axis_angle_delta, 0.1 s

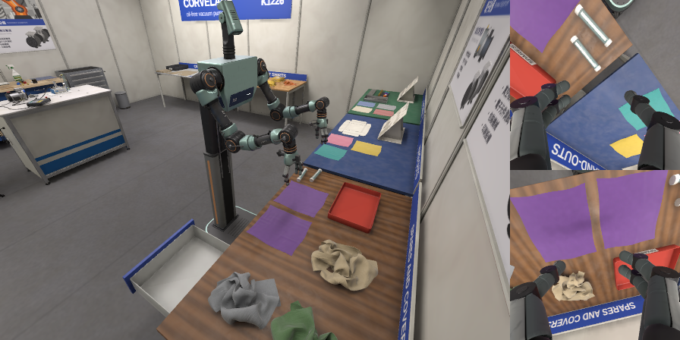R 552 -181 1070, 14 10 -99, 13 98 12, 78, tips 0 -52 145, 12 43 146, -12 43 146. L 516 318 1060, 11 -1 -99, -69 72 -8, 80, tips 0 53 146, 12 -44 147, -12 -44 147. Base. Camera 903 -1057 1716, -46 70 -55, 84 54 -2

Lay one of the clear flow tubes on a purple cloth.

right position: -1.2 0.2 -1.1; rotation: 0.17 0.27 -0.95 9.0; gripper: 6.0; thumb: 0.0 0.9 0.0; index: 0.0 -1.2 0.0; middle: 0.0 -1.2 0.0
left position: -0.6 -0.6 -1.4; rotation: -0.52 0.27 0.81 5.6; gripper: 7.0; thumb: 0.0 -0.9 0.0; index: 0.0 0.3 0.0; middle: 0.0 0.3 0.0
base: 0.0 0.0 0.0
